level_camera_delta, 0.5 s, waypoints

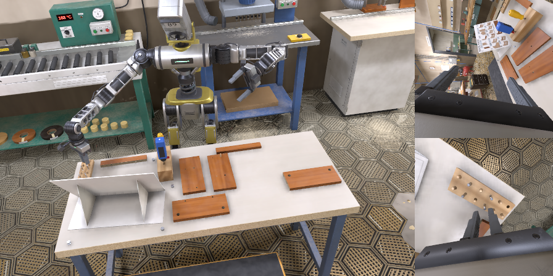R -698 1112 1288, 0 100 0, -78 0 62, 20. L 76 774 1327, -74 37 -57, 31 93 20, 110. Base. Camera 1194, -4 62 79, 100 7 0

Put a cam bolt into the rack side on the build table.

R499540500 B500500500
